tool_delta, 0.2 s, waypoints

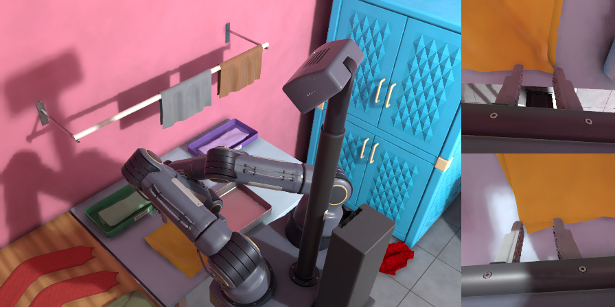R -205 1298 1160, 0 100 0, -75 0 -66, 35. L -48 1298 1024, 1 100 0, 72 0 69, 36. Base. Camera 1351, 1 65 76, 100 -2 0

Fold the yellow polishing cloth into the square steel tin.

R500497499500500503500 L500493499500500504500 B500500500
